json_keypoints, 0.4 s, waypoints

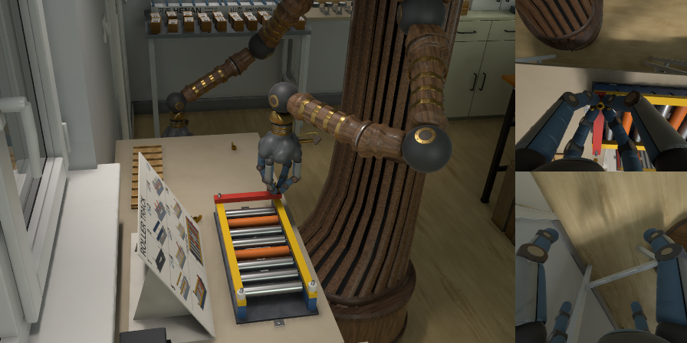R 417 -621 559, 0 0 -100, 0 100 0, 195, tips 0 -110 179, 109 0 179, 0 109 179, -109 0 179. L 463 146 881, 1 -1 -100, -45 89 -1, 15, tips 0 16 178, 17 0 179, 1 -18 179, -17 -1 179. Base. Camera 1288 1249 1753, -48 -71 -51, -84 55 3
{"right": {"points": [417.6, -621.2, 678.7, 417.3, -728.7, 558.5, 417.3, -513.3, 558.9], "thumb": [0.0, -109.6, 178.9], "index": [109.4, 0.0, 179.0], "middle": [0.0, 109.4, 179.0], "ring": [-109.4, 0.0, 179.0]}, "left": {"points": [462.0, 146.4, 1001.0, 455.3, 161.3, 880.8, 470.9, 130.1, 881.1], "thumb": [0.0, 16.1, 178.5], "index": [17.5, 0.0, 179.2], "middle": [0.5, -18.3, 179.4], "ring": [-16.6, -0.5, 178.8]}, "base": [0.0, 0.0, 0.000]}

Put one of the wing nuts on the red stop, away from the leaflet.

{"right": {"points": [417.7, -621.1, 678.7, 417.4, -728.5, 558.5, 417.4, -513.1, 558.9]}, "left": {"points": [461.9, 146.6, 1000.0, 451.8, 168.5, 879.8, 474.1, 123.8, 880.2], "thumb": [0.0, 26.2, 178.3], "index": [27.9, -0.1, 178.1], "middle": [0.6, -28.1, 178.1], "ring": [-26.4, -0.5, 178.4]}, "base": [0.1, 0.1, 0.000]}
